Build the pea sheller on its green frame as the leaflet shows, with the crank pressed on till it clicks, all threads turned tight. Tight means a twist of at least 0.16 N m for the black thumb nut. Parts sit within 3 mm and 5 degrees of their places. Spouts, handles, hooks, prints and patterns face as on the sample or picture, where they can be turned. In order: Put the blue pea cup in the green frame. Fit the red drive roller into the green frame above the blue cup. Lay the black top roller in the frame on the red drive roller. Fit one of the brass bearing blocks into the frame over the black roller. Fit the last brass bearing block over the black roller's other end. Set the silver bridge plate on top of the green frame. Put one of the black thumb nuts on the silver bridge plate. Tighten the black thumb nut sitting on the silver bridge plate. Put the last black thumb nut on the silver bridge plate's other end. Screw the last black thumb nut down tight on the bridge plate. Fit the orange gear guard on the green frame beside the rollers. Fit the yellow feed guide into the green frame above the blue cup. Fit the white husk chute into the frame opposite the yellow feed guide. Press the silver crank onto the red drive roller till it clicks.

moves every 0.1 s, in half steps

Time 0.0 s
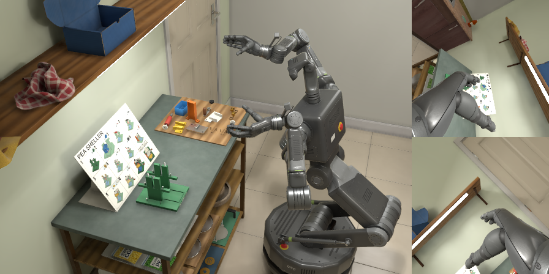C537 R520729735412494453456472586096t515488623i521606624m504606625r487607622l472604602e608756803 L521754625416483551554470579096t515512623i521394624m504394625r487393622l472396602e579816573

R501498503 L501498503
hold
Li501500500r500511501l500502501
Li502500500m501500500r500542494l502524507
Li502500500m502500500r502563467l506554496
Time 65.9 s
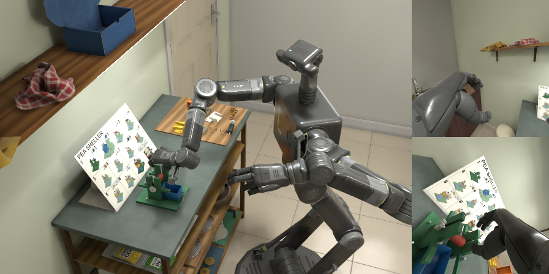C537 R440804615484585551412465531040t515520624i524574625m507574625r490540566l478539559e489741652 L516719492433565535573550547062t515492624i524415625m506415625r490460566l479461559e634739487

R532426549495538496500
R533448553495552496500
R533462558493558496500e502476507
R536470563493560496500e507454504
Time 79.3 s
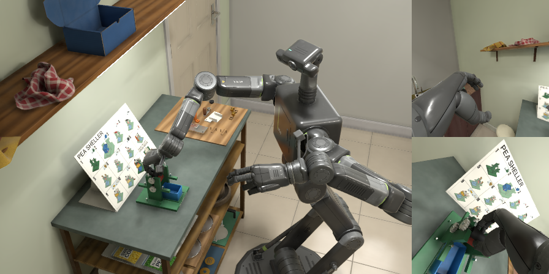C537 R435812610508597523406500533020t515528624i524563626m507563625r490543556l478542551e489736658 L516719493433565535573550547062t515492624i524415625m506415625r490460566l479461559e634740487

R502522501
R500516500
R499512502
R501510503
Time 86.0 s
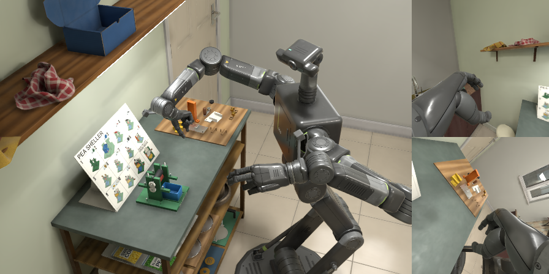C537 R465793655531595490530500595019t515522624i515570625m506543575r490540566l479539560e495724690 L516719493433565535573550547062t515492624i524415625m506415625r490460566l479461559e634740487

R548502577499558496500
R548504577497558497500
R548504577497558497500e552506591
R547506579497556497500
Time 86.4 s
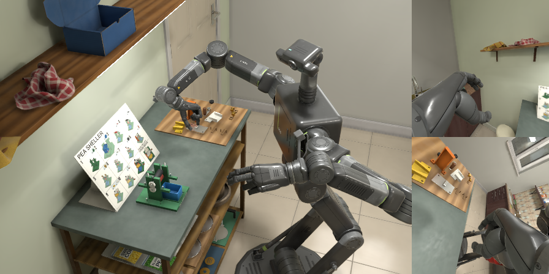C537 R476793671525594475569501572019t515522624i515570625m506543575r490540566l479539560e504726709 L516719493433565535573550547062t515492624i524415625m506415625r490460566l479461559e634740487

R548506577497556497500
R547510579497558497500
R548510577497558497500
R549510580497558497500
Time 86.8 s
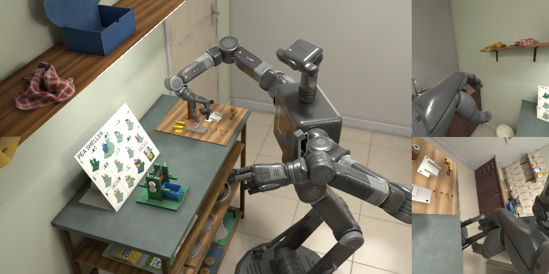C537 R485795686515593466591500540019t515522624i515570625m506543575r490540566l479539560e518730726 L516719493433565535573550547062t515492624i524415625m506415625r490460566l479461559e634740487

R548510577496558499500
R548512575496558499500
R547514573496558499500
R547514573498556499500
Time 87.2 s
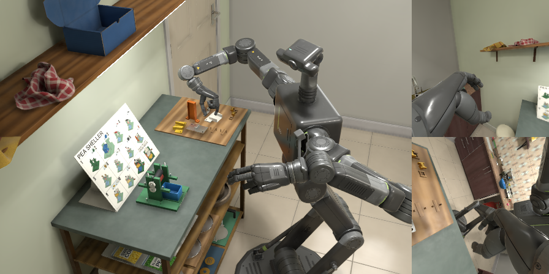C537 R494797700500592460600501502019t515522624i515570625m506543575r490540566l479539560e539739740 L517719493433565535573550547062t515492624i524415625m506415625r490460566l479461559e634740487

R547516573498556499500
R544516570496556499500e609562528
R545516568496558501500e606550519
R543516567497558501500e601542509
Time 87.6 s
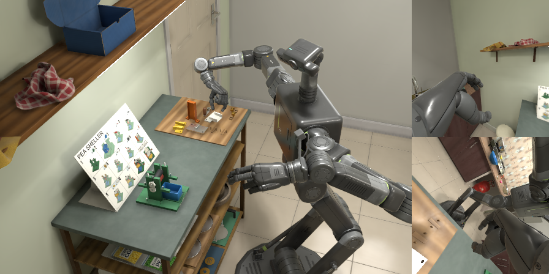C537 R503801714484590460593500464019t515522624i515570625m506543575r490540566l479539560e560751746 L517719493433565535573550547062t515492624i524415625m506415625r490460566l479461559e634740487

R542518565500558500500e601532502
R538518561497558501500e594528496
R538520561497558501500e592522491
R537520559497556503500
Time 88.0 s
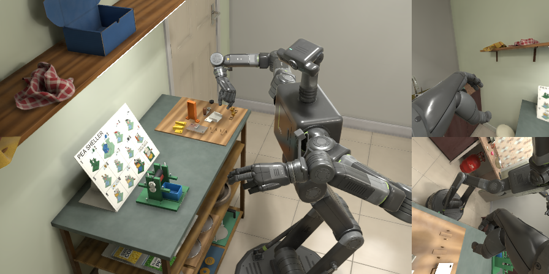C537 R511804728469590468572500430019t515522624i515570625m506543575r490540566l479539560e579757745 L517719493433565535573550547062t515492624i524415625m506415625r490460566l479461559e634739487

R536522556499558502500
R533522551499558504500
R532522549499556502500e574528474
R529522546499556504500
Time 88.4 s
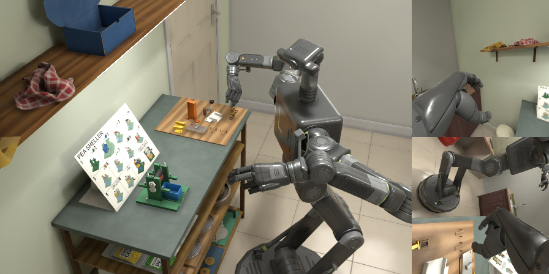C537 R517808738458589480544500410019t515522624i515570625m506543575r490540566l479539560e595761741 L517719493433565535573550547062t515492624i524415625m506415625r490460566l479461559e634739487

R525524544499558504500
R524526542499558504500
R524528542501558503500e563522464
R523536544501556503500e555528463
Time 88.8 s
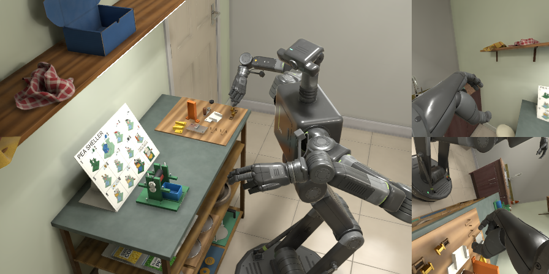C537 R523814748451587499501500400019t515522624i515570625m506543575r490540566l479539560e607765735 L517719493433565535573550547062t515492624i524415625m506415625r490460566l479461559e634739487

R522544548501550503500
R519552544501532503500
R513554538501516503500
R502546524
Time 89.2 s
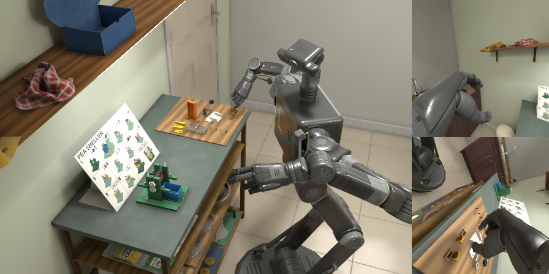C537 R527824757451587512477500403019t515522624i515570625m506543575r490540566l479539560e612770731 L517719493433565535573550547062t515492624i524415625m506415625r490460566l479461559e634740487

R496534513500500500500
R494518504
hold
hold
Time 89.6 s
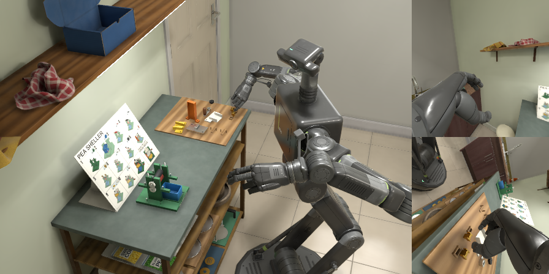C537 R527829759451587512476500403019t515522624i515570625m506543575r490540566l479539560e610772731 L516719493433565535573550547062t515492624i524415625m506415625r490460566l479461559e634740487

hold
hold
hold
R497498497
hold
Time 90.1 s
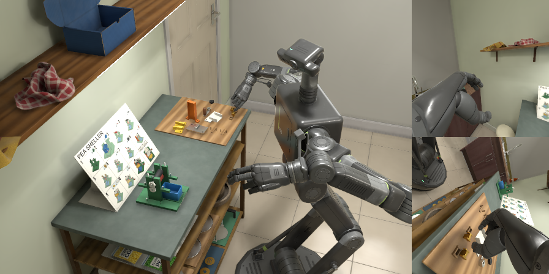C537 R527829759451586512477500403019t515522624i515570625m506543575r490540566l479539560e610772731 L517719493433565535573550547062t515492624i524415625m506415625r490460566l479461559e634740487

hold
hold
R494510498e496510499
R492520499e492514499
R487530500e487518500
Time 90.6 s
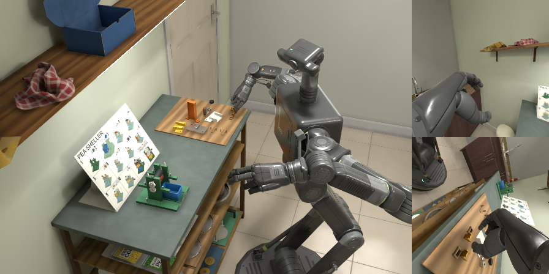C537 R526830759451587512477500403019t515522624i515570625m506543575r490540566l479539560e609773731 L517719493433565535573550547062t515492624i524415625m506415625r490460566l479461559e634739487

R487532502e487514502
R487530500501498498500e487514502
R491526501t500503500i500498500
R494518500t500504500i500497500m500500499r500500499l500501499
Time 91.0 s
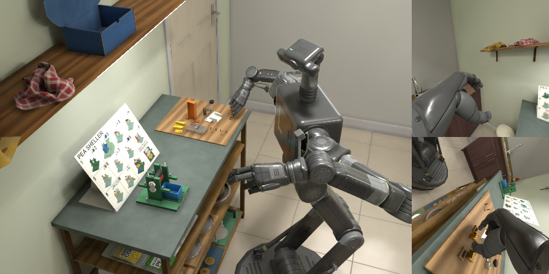C537 R524836759452587511477500403019t515523624i515570625m506543575r490540566l479539560e606776732 L517719493433565535573550547062t515492624i524415625m506415625r490460566l479461559e634740487

R496514501t500502500i500498500r500501500l500501500
R496506501t500503500i500497500r500500499
Rt499500500i499500500r500500501
Rm500500501
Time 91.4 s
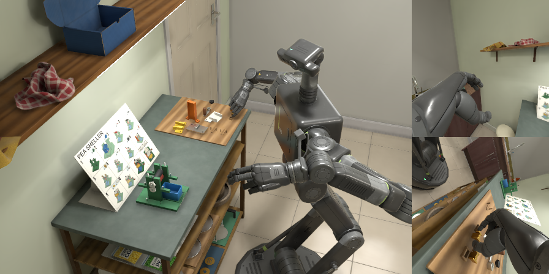C537 R524838759452587511477500403015t515526624i515568625m507543574r490540566l478540560e605776732 L517719493433565535573550547062t515492624i524415625m506415625r490460566l479461559e634740487

Rt500502500i500497500
Rt500504500i500495500
Rt500504500i500495500
Rt500504500i501494500
Rt500504500i501495500
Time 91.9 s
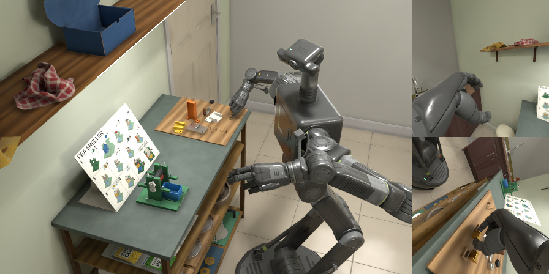C537 R524838759452587511477500403008t515530624i515563626m507543574r490540566l478540560e605776732 L517719493433565535573550547062t515492624i524415625m506415625r490460566l479461559e634740487

Rt500504500i501494500
Rt500502499i500496498m500500499r500500499
Rt500503499i500495498m500500497r500500497l501500498
hold
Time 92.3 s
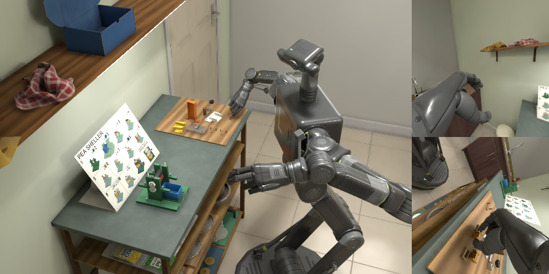C537 R524838759452587511477500403007t515530624i515561625m507544573r490540565l478540559e605776732 L517719493433565535573550547062t515492624i524415625m506415625r490460566l479461559e634740487

Rt501505499i501497499m500500497r500500497l500500497
Rm500500497r500500497
hold
Rt500504499m500500498r500501498l501500498
hold
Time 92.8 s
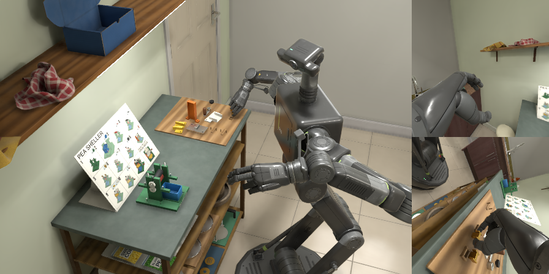C537 R524838759452587511477500403007t515530624i516561625m507544569r490541561l479540555e605776732 L517719493433565535573550547062t515492624i524415625m506415625r490460566l479461559e634740487

R498494499
R498482499
R496460494
R493436489
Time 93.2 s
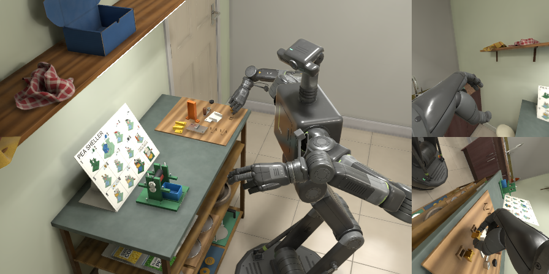C537 R523834759452587512477500403007t515530624i516561625m507544569r490541560l479540555e606775732 L517719493433565535573550547062t515492624i524415625m506415625r490460566l479461559e634740487

R486422474e522472499
R472414452497500501500e518480498
R460418432497502501500
R452428418496502501500
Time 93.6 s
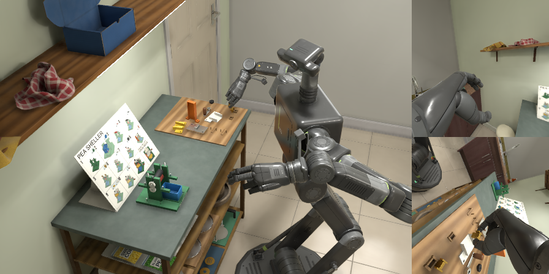C537 R518818749452587511476499403007t515530624i516561625m507544569r490541560l479540555e609770733 L517719493433565535573550547062t515492624i524415625m506415625r490460566l479461559e634740487

R448438411496502501500
R445448407496502501500e494492506
R443454405495502503500
R444458403495502503500
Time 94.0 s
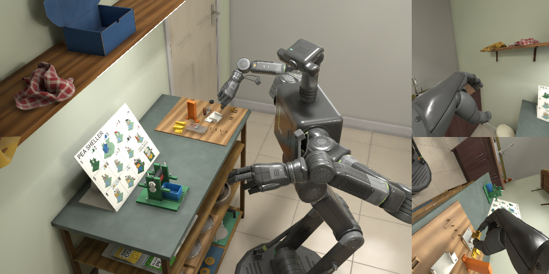C537 R509809733451587510475497403007t515530624i516561625m507544569r490541560l479540555e608767734 L517719493433565535573550547062t515492624i524415625m506415625r490460566l479461559e634740487

R443462401496502501500e475484519
R443466401496502501500e461482523
R441468400t502504499i500497499e449484525
R441470400496502501500e442480527
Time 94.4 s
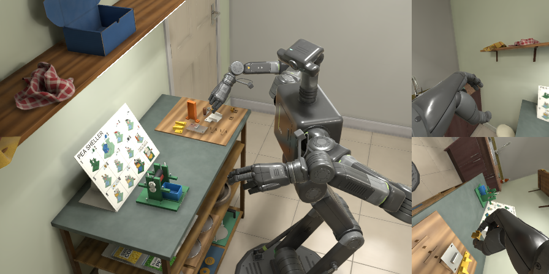C537 R496801712451587508474494404007t516531624i516561625m507544569r490541560l479540555e600763739 L517719493433565535573550547062t515492624i524415625m506415625r490460566l479461559e634740487

R441472400e432476528
R442476398495502503500e420470526
R440478397e411466525
R442480398495502503500t499503499i500496499e401470517
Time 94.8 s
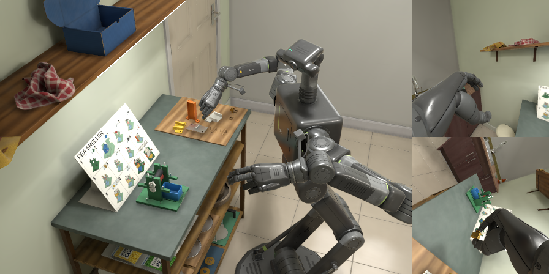C537 R486797694451587507473492404007t517531624i516562625m507544569r490541560l479540555e584757745 L517719493433565535573550547062t515492624i524415625m506415625r490460566l479461559e634740487

R440478397e389468511
R440482397497502501500
R442486398497502501500
R442486398496502501500
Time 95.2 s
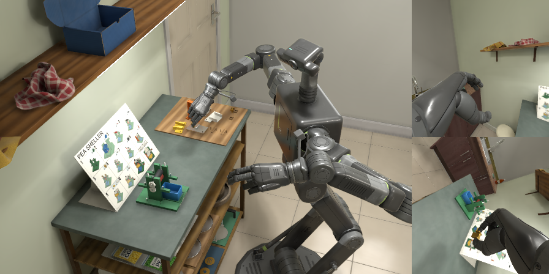C537 R475794674450586506472491404007t516530624i515561625m507544569r490541560l479540555e560749746 L516719493433565535573550547062t515492624i524415625m506415625r490460566l479461559e634739487

R440488397496502501500
R440490395496504501500
R448494411
R459494433497502501500e425508466 Le500502500
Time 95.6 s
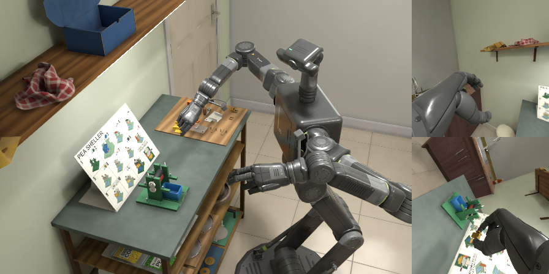C537 R462792652450587505470488405007t516530624i515561625m507544569r490541560l479540555e536742739 L516719493433565535573550547062t515492624i524415625m506415625r490460566l479461559e634739487

R469496454e451542475 Le502502501
R477500463497500501500e463560479
R477498463e462560475
R470498452497502501500e453568463
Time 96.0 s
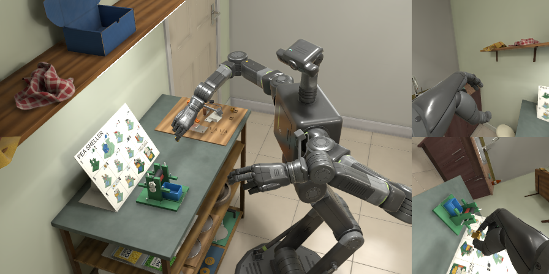C537 R458792645450586504471487405007t516530624i515561625m507544569r490541560l479540555e526751734 L517719493433565535573550547062t515492624i524415625m506415625r490460566l479461559e634740487

R457498428497502501500e436584440
R445502407495502503500e422586417
R438506397495502503500e421580402
R438508397495504503500e430564396
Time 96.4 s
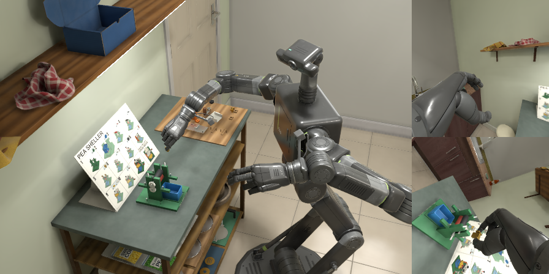C537 R447792626449586502469484406007t516530624i515561625m507544569r490541560l479540555e513767719 L516719493433565535573550547062t515492624i524415625m506415625r490460566l479461559e634740487

R442512398e438554395
R444518403495502503500e454558394
R449528413497502503500e471572391
R458532431497502503500e490572404
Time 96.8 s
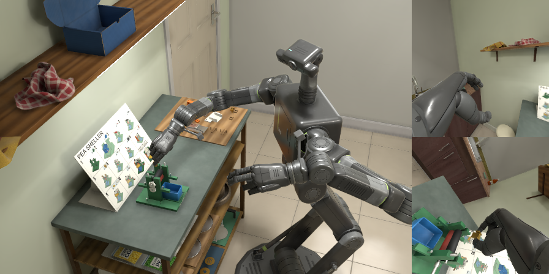C537 R437797608449586501467482407007t516530624i515561625m507544569r490541560l479540555e503779698 L516719492433565535573550547062t515492624i524415625m506415625r490460566l479461559e634740487

R470536452e502560427
R482532473e508546452
R491526489e511534472
R497516497e510522484
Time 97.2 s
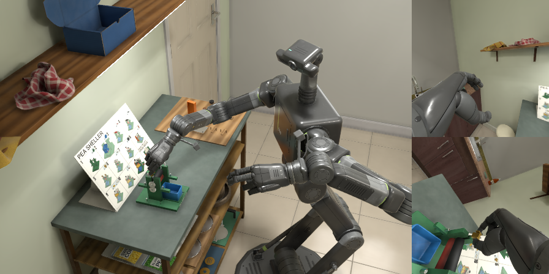C537 R433803602448586501467481407007t516530624i515561625m507544569r490541560l479540555e504789687 L516719493433565535573550547062t515492624i524415625m506415625r490460566l479461559e634740487

hold
hold
hold
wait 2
R501498504
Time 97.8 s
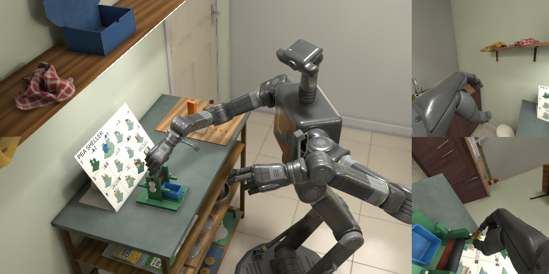C537 R433804602448585501467481407007t516530624i515561625m507544569r490541560l479540555e504791686 L516719493433565535573550547062t515492624i524415625m506415625r490460566l479461559e634740487

hold
hold
hold
R501500504499498497500t499504499
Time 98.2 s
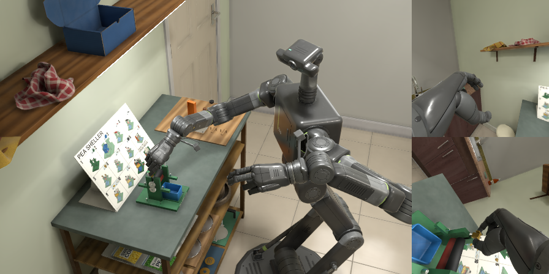C537 R433804602448585501467481407007t516530624i515561625m507544569r490541560l479540555e504791687 L516719493433565535573550547062t515492624i524415625m506415625r490460566l479461559e634740487

R503502505499496496500
R500504506
R499506504
R499510502498500499500
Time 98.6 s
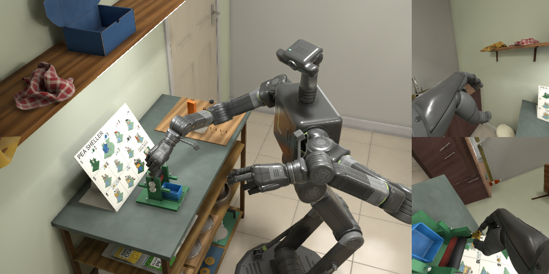C537 R434805603450586500469482407007t515530624i515561625m507544569r490541560l479540555e504790687 L516719493433565535573550547062t515492624i524415625m506415625r490460566l479461559e634740487

R500510500
R499512502
R499514502
R499512502502500501500
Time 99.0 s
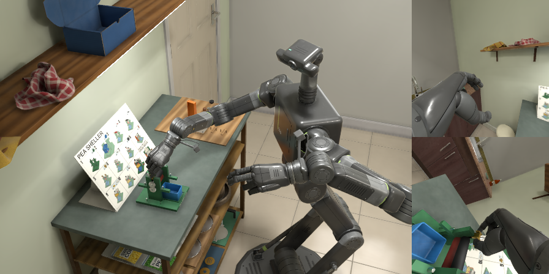C537 R434808603450587499469481407007t515530624i515561625m507544569r490541560l479540555e505792687 L516719493433565535573550547062t515492624i524415625m506415625r490460566l479461559e634740487

R500506500504500499500
R499502497507500498500
R497500497509500497500
R497500495512500496500
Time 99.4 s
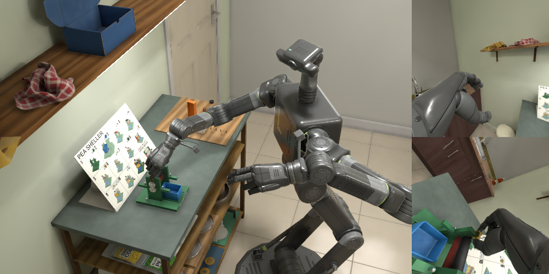C537 R433808602451587504468486406007t515530624i515561625m507544569r490541560l479540555e504791686 L516719493433565535573550547062t515492624i524415625m506415625r490460566l479461559e634740487

R497500497515500494500
R499502497516500495500
R498502499516500495500
R500506500512500496500
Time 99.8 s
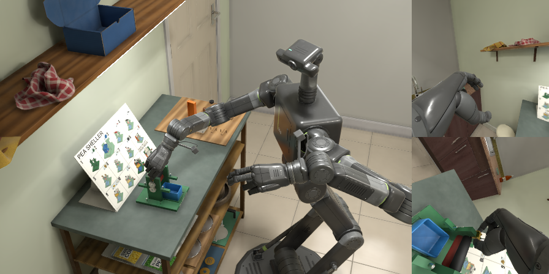C537 R433809601454588513468498405007t515530624i515561625m507544569r490541560l479540555e501788682 L516719493433565535573550547062t515492624i524415625m506415625r490460566l479461559e634740487

R499508502508500496500
R499510502
R499508502
hold
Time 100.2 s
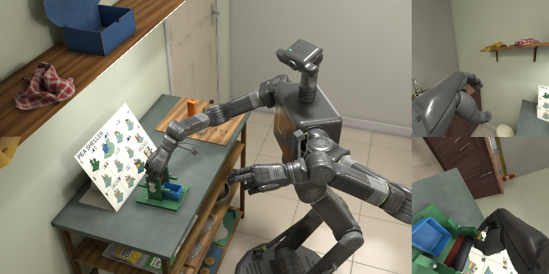C537 R433811601455588515468500405007t515531624i515561625m507544569r490541560l479540555e501788680 L516719493433565535573550547062t515492624i524415625m506415625r490460566l479461559e634740487

R501502504
hold
R499500502
hold
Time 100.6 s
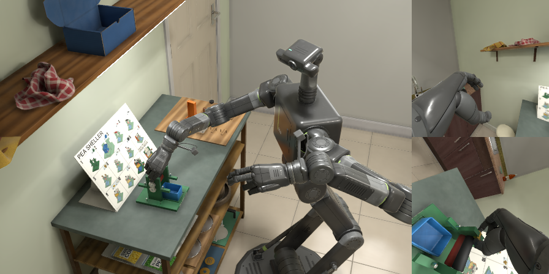C537 R433811602455588515468500405007t515531624i515562625m507544569r490541560l479540555e501788681 L516719493433565535573550547062t515492624i524415625m506415625r490460566l479461559e634740487

Rt500502500i500498500
Rt500501500i500501500
Rt500499500
Rt500498500i500502500
